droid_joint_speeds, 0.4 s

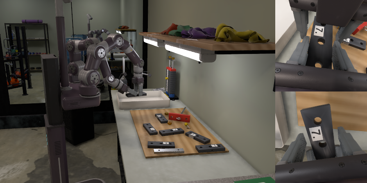R joints -21 23 32 80 0 45 -158, 460 -38 181, -1 -1 -100, -1 -100 1, 70. L joints -52 -5 75 87 67 -47 156, 425 -38 185, 85 -1 -53, -1 -100 0, 50. Torso joints 788. Base. Camera -273 -1617 662, 40 88 -26, 91 -42 0

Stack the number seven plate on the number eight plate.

[0.00, 0.00, 0.00, 0.00, 0.00, 0.00, 0.00, 0.26, 0.00, 0.00, 0.00, 0.00, 0.00, 0.00, 0.00, 0.58, 0.000, 0.000, 0.000, 0.000]
